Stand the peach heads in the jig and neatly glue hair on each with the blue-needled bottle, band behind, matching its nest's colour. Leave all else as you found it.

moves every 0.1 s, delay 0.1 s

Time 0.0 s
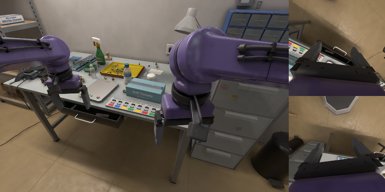C537 R519580306500600500400500493094e597531275 L430594353500600500400500493094e431521271

hold
R500498500 L500498500
R500493500e500493500 L500493500e500493500
R500486500e500486500 L500486500e500486500
R500478500e500478500 L500478500e500478500
R500471499e499473499 L500471500e500474499
R500467500e499471498 L500467500e500472499
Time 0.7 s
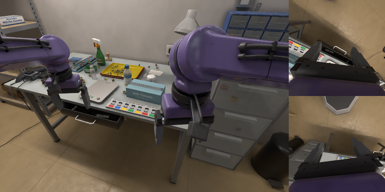C537 R519580306500600500400500493094e597531275 L430594353500600500400500493094e431521271

R500468500e499470499 L500467500e500471499
R500468500e499470499 L500468500e500471499
R500471500e500471500 L500471500e500471500
R500471500e500471500 L500472500e500471500
R500472500e500471500 L500472500e500471500
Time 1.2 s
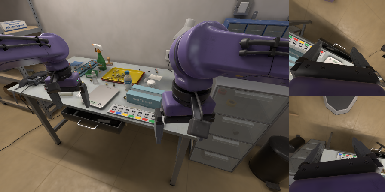C537 R519578306500600500400500493094e597530274 L429592353500600500400500493094e431521270

R500472500e500471500 L500472499e500471500
R500471500e500471500 L500471500e500471500
R500472500e500472500 L500472500e500471500
R500472499e500472500 L500472500e500471500
R500471500e500472500 L500471500e500471500
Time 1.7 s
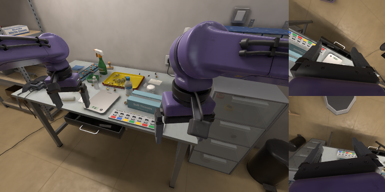C537 R519578306500600500400500493094e597530274 L429592353500600500400500493094e431521271

R500471500e500472500 L500471500e500471500
R500474500e501472501 L500473500e500471500
R500480500e501476502 L500480500e500474501
R500488500 L500488499e500482501
L500495500
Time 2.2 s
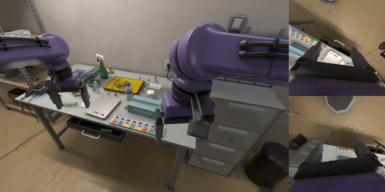C537 R519579306500600500400500493094e597531275 L430593353500600500400500493094e431521271

hold
hold
hold
hold
L499500499
L496506495499499500500e494500499
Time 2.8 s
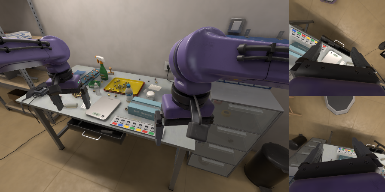C537 R519580306500600500400500493094e597531275 L430594353500600500400500493094e431521271

L491517488496498501500e484502499
L485531478493496501500e470504499
L482544469491496501500e456508498
L482552462491496502500e444512496
L488555459e436517493
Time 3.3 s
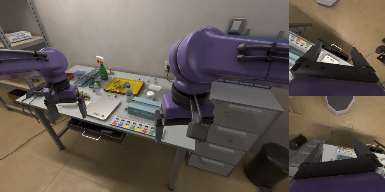C537 R519580306500600500400500493094e597531275 L425604346499600493401498489094e423522270

L495551460497501501500e433522489
L503544465502503500500e435527487
L509535472506504499500e441529485
L512526479508504499500e450528485
L512516486509503498500e461524487
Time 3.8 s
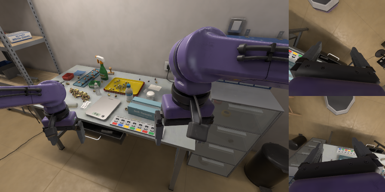C537 R519580306500600500400500493094e597531275 L424622332498600492401497490094e399531267

L510509492507502498500e474518490
hold
L503502499502501499500
L501500500
hold
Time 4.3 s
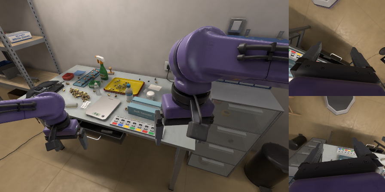C537 R519580306500600500400500493094e597531275 L427625330500600500400500493094e388537263

hold
L500480500
L500459500
L500441500e505484481
L501438499e506484482
L501454499e504489488
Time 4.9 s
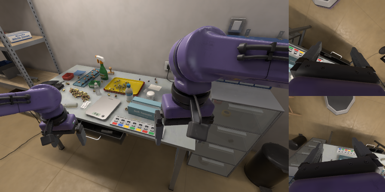C537 R519580306500600500400500493094e597531275 L427616330500600500400500493094e389534259

L500473500e503493494
Le502497498
hold
hold
hold
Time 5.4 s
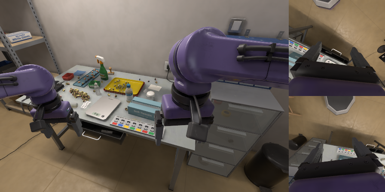C537 R519580306500600500400500493094e597531275 L427605329500600500400500493094e390532256

B501500502
B504500507
R500500500 B508500514
B512500523
L499501501 B517500531
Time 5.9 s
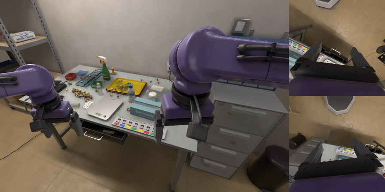C537 R519580306500600500400500493094e597531274 L427604330500600500400500493094e390532257

L499501500 B521501539
R499500501 B525501547
B529501554
L499500500 B533502559
B536502565
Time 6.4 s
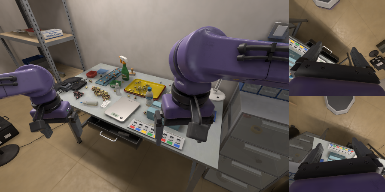C537 R519580306500600500400500493094e598531272 L427605329500600500400500493094e391532257

B539503571
R498500500 L498500500 B542503574
B544503580
B545503582
B547504586
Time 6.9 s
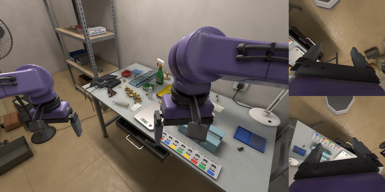C537 R519580306500600500400500493094e598531270 L427605329500600500400500493094e391532257

L499500499 B549504589
B550504590
B550504590
B550505590
B549505590
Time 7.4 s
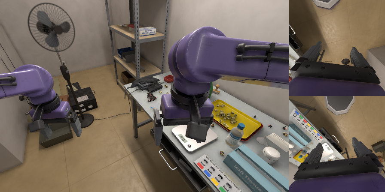C537 R519580306500600500400500493094e598531269 L427605329500600500400500493094e391532256

B548504587
B547504583
B546504581
B544504580
B541504574
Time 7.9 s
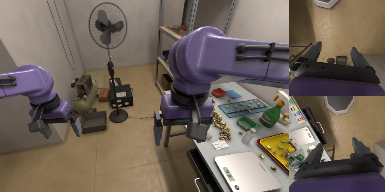C537 R519580306500600500400500493094e598531270 L427605329500600500400500493094e391532256

B539503569
L500500499 B536503563
B532503557
B528502552
B525502543
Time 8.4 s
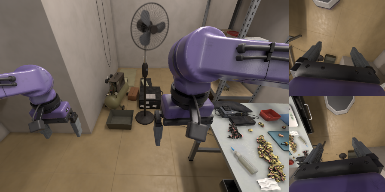C537 R519580306500600500400500493094e598531271 L427605329500600500400500493094e391532256

L501499499 B521502536
R501500499 B517502530
B512501521
B508501514
R502499498 L502499500
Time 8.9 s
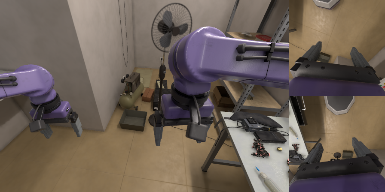C537 R519580306500600500400500493094e597531274 L427605329500600500400500493094e390532256

B502501502
B502501495
B505501489
B508501482
R500501502 B511501475
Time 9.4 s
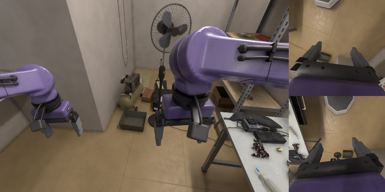C537 R519580306500600500400500493094e597531275 L428605330500600500400500493094e390532256

B513501468
R501500501 B514501461
B517500455
L501500500 B519500448
R501500500 B522500443
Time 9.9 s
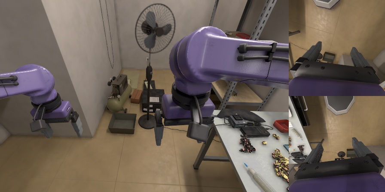C537 R519580306500600500400500493094e596531276 L428605330500600500400500493094e390532254

B524499437
L501500501 B526499430
B527498424
B529498421
B531497417
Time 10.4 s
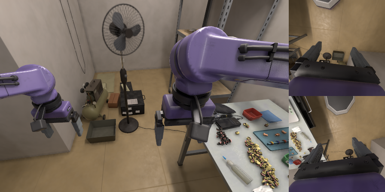C537 R520580306500600500400500493094e596531276 L428605330500600500400500493094e390532253

B533497414
B534497410
B535496410
B536496406
L502499500 B538496406
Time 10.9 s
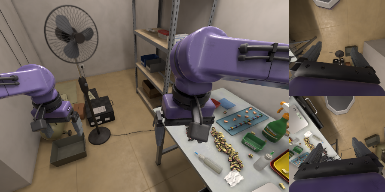C537 R520580306500600500400500493094e596531276 L428605330500600500400500493094e390532251

B539495406
R501500500 B539495404
B539495404
B540495406
B540495406
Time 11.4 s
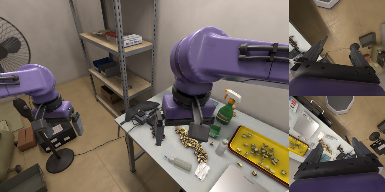C537 R520580306500600500400500493094e596531276 L428605330500600500400500493094e390531251

B540495406
B540495408
B540495409
B539495411
B538495412
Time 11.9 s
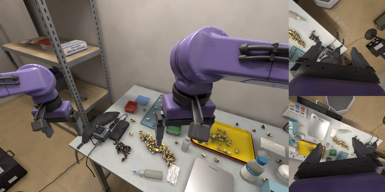C537 R520580306500600500400500493094e596531276 L428605330500600500400500493094e390531251

B538495414
B537496416
L500500499 B536496419
B535496421
B534496422
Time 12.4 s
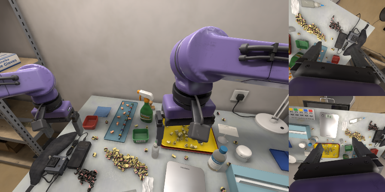C537 R520580306500600500400500493094e596531275 L428605330500600500400500493094e390531251

B532496427
B530496431
R500500499 B529497437
B527497442
B525497447
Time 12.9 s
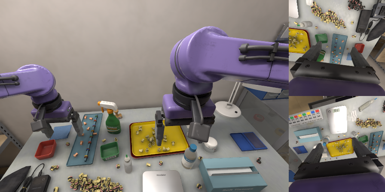C537 R520580306500600500400500493094e596531275 L428605330500600500400500493094e390531253

B523498450
L500499499 B522498455
B520498459
B518498463
L499500499 B515498469
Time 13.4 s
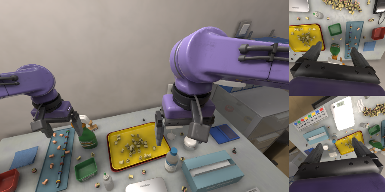C537 R519580306500600500400500493094e596531275 L428605330500600500400500493094e390531254

B513498473
R499499499 B511499476
B508499481
R499500500 B506499486
L499500499 B504499490
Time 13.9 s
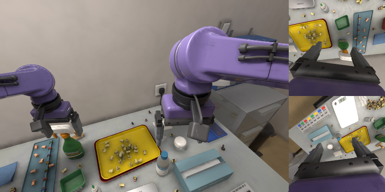C537 R519580306500600500400500493094e597531274 L427605329500600500400500493094e390531255

hold
hold
hold
hold
hold
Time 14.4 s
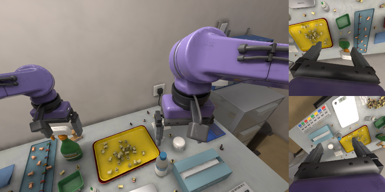C537 R519580306500600500400500493094e597531275 L427605329500600500400500493094e390532256

hold
hold
hold
hold
L497505498500509500460 B500500500
L493512495500520500460
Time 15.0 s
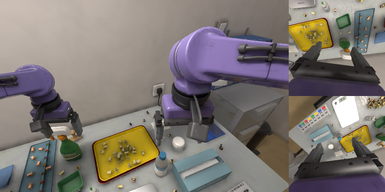C537 R519580306500600500400500493094e597531275 L427605329500600500400500493094e390532256

L487525491500537500460
L482535487500551500462e466537496
L478547484500561500500e461547496
L476555483500565500500e461554494
L475562482500566500500e464556491
